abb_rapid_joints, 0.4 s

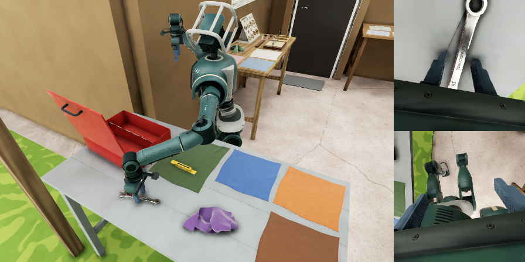R joints 116 38 -60 119 -45 115 -82, 252 -140 350, 0 0 -100, 0 -100 0, 110. L joints 39 90 -52 72 -85 77 -30, 343 646 17, 1 -2 -100, 21 98 -1, 42. Torso joints 359. Base. Camera 47 1251 833, 6 -80 -60, -100 -5 -2
T_ROB_R: MoveAbsJ [116.4,37.7,-59.8,119.0,-44.9,115.3,-82.0], vmax, fine, tool0;
T_ROB_R: g_MoveTo 110.0;
T_ROB_L: MoveAbsJ [39.1,90.0,-52.4,72.4,-84.9,77.3,-30.4], vmax, fine, tool0;
T_ROB_L: g_MoveTo 42.1;
Set_torso [359.3];
Set_base [0.0,0.0,0.0];

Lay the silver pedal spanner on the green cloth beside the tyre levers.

T_ROB_R: MoveAbsJ [116.4,37.6,-59.9,119.0,-44.9,115.3,-82.0], vmax, fine, tool0;
T_ROB_L: MoveAbsJ [38.7,89.6,-52.7,72.1,-84.9,76.5,-30.5], vmax, fine, tool0;
T_ROB_L: g_MoveTo 39.1;
